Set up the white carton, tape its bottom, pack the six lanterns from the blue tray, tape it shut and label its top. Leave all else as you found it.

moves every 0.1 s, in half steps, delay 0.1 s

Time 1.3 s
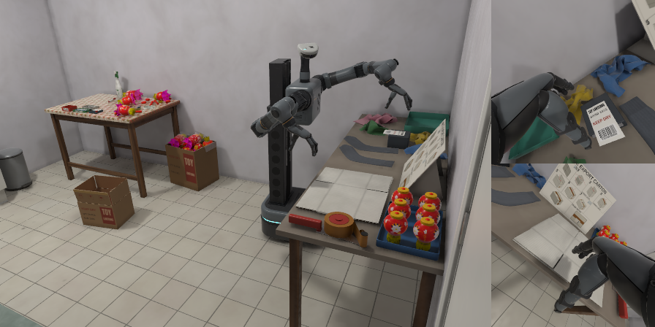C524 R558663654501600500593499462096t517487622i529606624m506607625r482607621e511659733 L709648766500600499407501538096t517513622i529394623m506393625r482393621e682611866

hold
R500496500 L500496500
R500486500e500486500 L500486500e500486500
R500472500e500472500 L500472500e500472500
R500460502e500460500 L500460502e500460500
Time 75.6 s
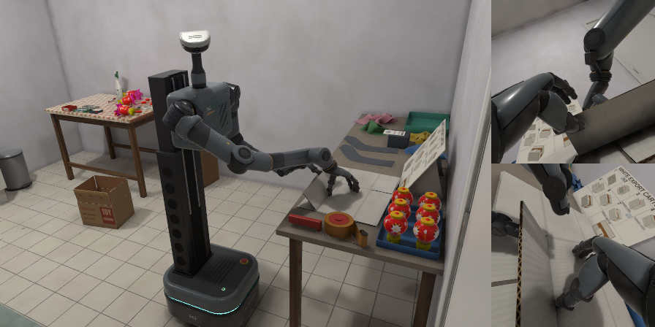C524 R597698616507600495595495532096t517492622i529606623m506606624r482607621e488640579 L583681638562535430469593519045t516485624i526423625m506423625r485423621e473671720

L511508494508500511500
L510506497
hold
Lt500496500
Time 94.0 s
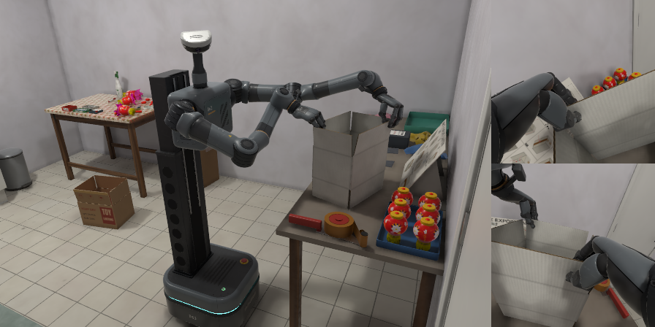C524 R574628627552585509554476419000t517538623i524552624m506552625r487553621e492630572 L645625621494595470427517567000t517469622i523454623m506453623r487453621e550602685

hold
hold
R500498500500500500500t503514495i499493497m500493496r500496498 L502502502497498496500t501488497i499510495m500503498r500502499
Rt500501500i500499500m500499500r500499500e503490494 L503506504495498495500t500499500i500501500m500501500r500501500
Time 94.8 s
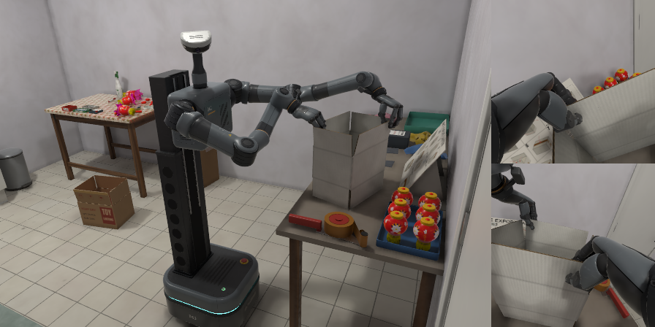C524 R574628627552585509553476419003t516535623i524554624m506554625r487556622e492628571 L645625621497595468427520566005t517473623i524452624m506451623r487451621e550605687

Rt501492500i501510500m500510500r499510500 Lt500505500i501486499m500489500r499490500
Rt500487500i501514500m500514499r499515499 Lt500511501i502475499m500484501r498479501
Rt500484500i502517500m500517499r498520498 Lt500517501i503469497m500481502r498477501
Rt500483500i502518500m500517499r498517499 Lt500517500i502480500m500482501r498479500
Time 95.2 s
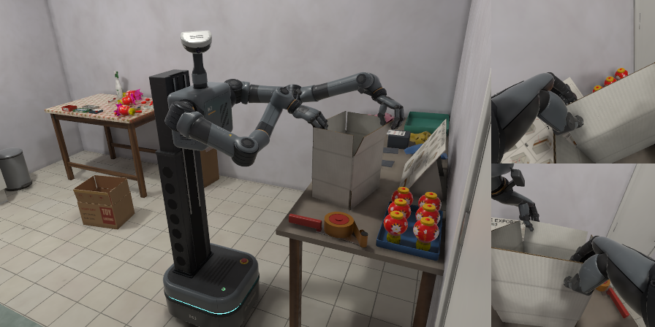C524 R574628627552585509553476419029t517523623i525568624m506568624r485571621e492628571 L645626621497595468427520566034t517484623i526430623m506436624r486432622e550606687

Rt500490500m500512500r499513500 Lt500513500i501484502m500481501r499489499
Rt500496500r499508500 Lt500506500i501492502m500485500r499490499
Lt500501500r499493499
Lt500497500
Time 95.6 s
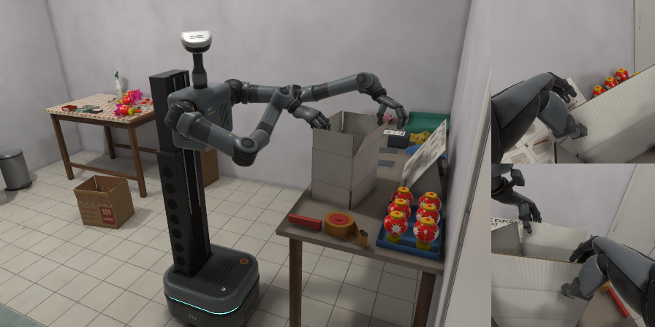C524 R574628627552585509553476419050t517513623i527580624m506580624r484584620e492628571 L645626621497595468427520566063t517496623i527415625m506416624r484417621e550606687

Rr500500501 Lt500496500r500498500
R500498500r500499500e503486494 L500498500
R500494500r500498500e505482491 L500494500
R500488500r500497500e503486495 L500488498
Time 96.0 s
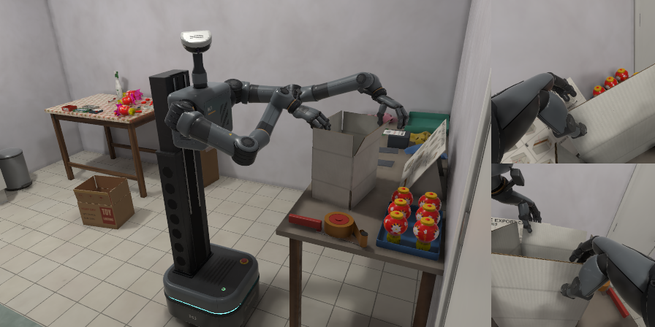C524 R574627627552585509553476419050t517513623i527580624m506580624r484583621e493626570 L645626621497595468427520566061t517493623i527415625m506415624r484415621e550605687

R498480500r500497500 L500480500
R496466499 L498466502
R492450497 L497450506
R488432498 L496432513
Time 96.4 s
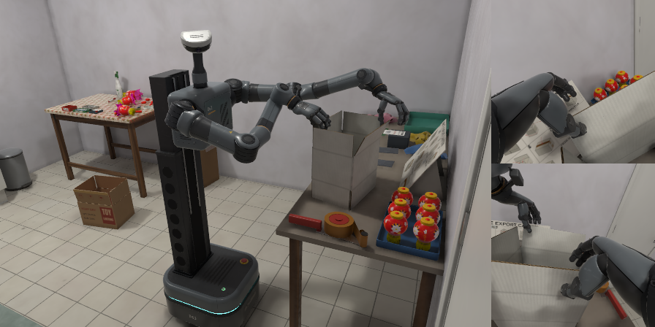C524 R574620626552585509553476419050t517513623i527580624m506580624r484581621e494624571 L645619621497595468427520566060t517492623i527415625m506415624r484415621e550602686

R485432496 L494430515
R485444496e510472501 L494442513
R492464497 L495464509
R498482498 L499484504
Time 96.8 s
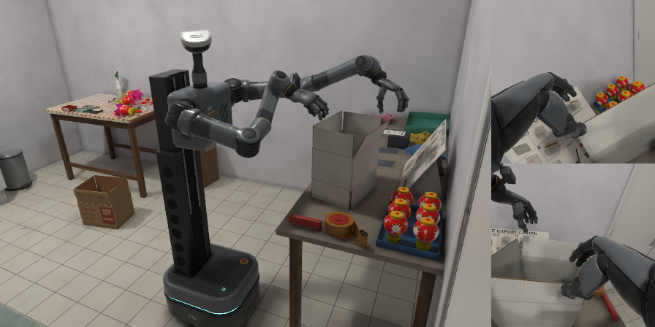C524 R571608626552585509553476419050t517513623i527580624m506580624r484581621e496618571 L644607624497595468427520566060t517492623i527415625m506415624r484415621e550596687

hold
L502500500
hold
hold
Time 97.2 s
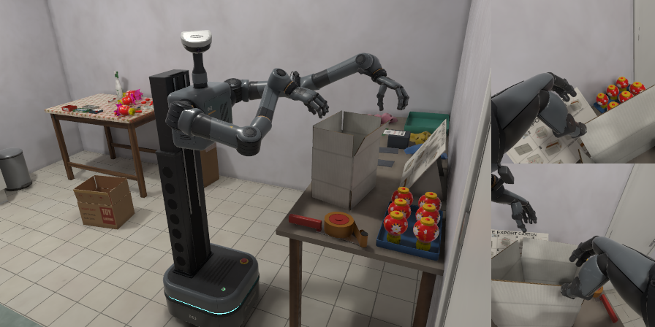C524 R571608626552585509553476419050t517513623i527580624m506580624r484581621e496618571 L644606624497595468427520566060t517492623i527415625m506415624r484415621e550595686

hold
hold
R498500500 L496498501
hold
L498498500
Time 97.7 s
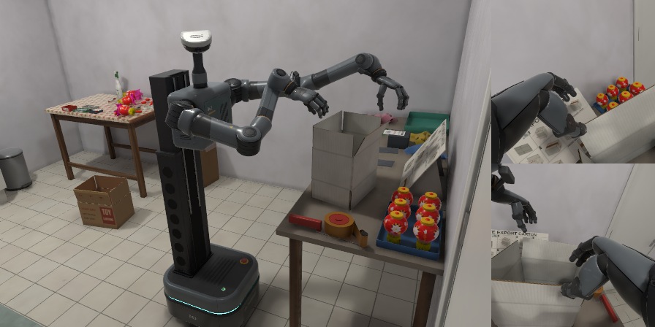C524 R571608626552585509553476419050t517513623i527580624m506580624r484581621e496618571 L644606624497595468427520566060t517492623i527415625m506415624r484415621e551596687

hold
hold
hold
Lt508495501i501494500m500498501
Lt534478498i502478496m500486501r499494500
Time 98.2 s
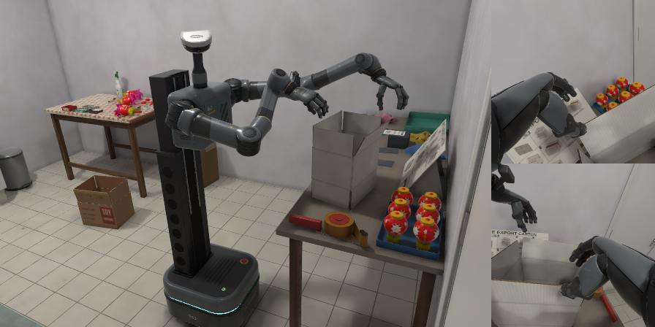C524 R571608626552585509553476419050t517513623i527580624m506580624r484581621e496618571 L644606624497595468427520566060t519491624i527414625m506415625r484415621e550596687

Lt552454485i504459486m500463498r498475498
Lt546435466i505455477m500444483r496455488
Lt511429455i504467478m500455481r495453479
Lt489448465m500471481r497473483
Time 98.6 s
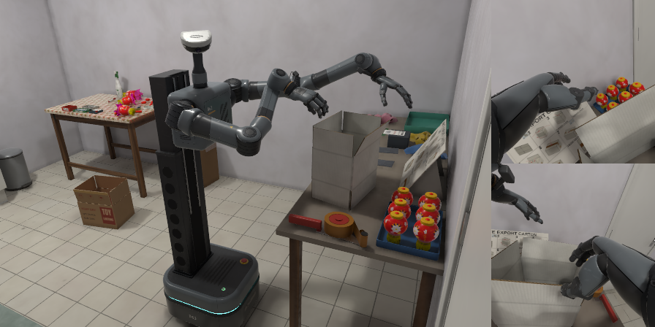C524 R571608626552585509553476419050t517513623i527580624m506580624r484581621e496618571 L644606624497595468427520566046t577425592i532365604m506360613r480371611e550596687

Lt484473483i501492492m500488489r499489490
Lt492492495m500494494r499493493
L498500500t494496498r499495495
R490500489498494500500 L488504500500506498500r500497497
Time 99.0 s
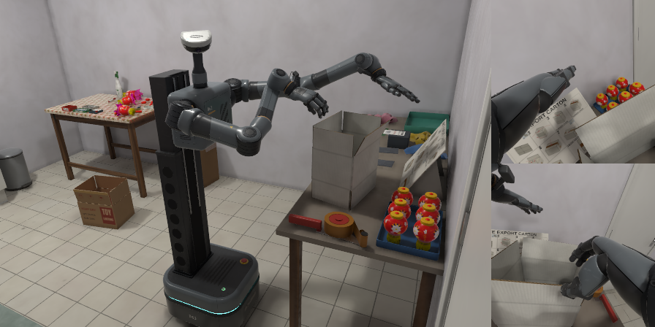C524 R571608626552585509553476419050t517513623i527580624m506580624r484581621e496618571 L644606624497595468427520566030t561399575i533357596m506347602r478356598e551596687

R477500477494484501500 L474508502499516496500
R457502451490468501500 L450516505499532492500
R438504430486452504500 L426522504500546488500
R422504414482442504500e394532377 L408528507500558486500
